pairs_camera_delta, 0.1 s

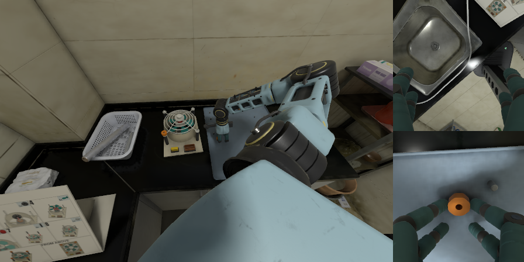R 145 37 755, 15 61 77, -3 -78 63, 26, tips 18 -20 131, 19 22 131, -19 22 131, -19 -21 131. L -396 360 56, 0 63 78, 67 -58 46, 112, tips 19 66 131, 19 -66 131, -19 -66 131, -19 66 131. Base. Head -48 51. Camera 637, 0 -62 -78

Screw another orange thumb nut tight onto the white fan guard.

R: position x=+0 y=+0 z=+0 grip=-8 thumb thumb_x=+0 thumb_y=+2 thumb_z=+0 index index_x=+0 index_y=-4 index_z=+0 middle middle_x=+0 middle_y=-6 middle_z=+0 ring ring_x=+0 ring_y=+7 ring_z=+0 | L: position x=+0 y=+0 z=+0 | base forward=+0 left=+0 turn_left=+0.0
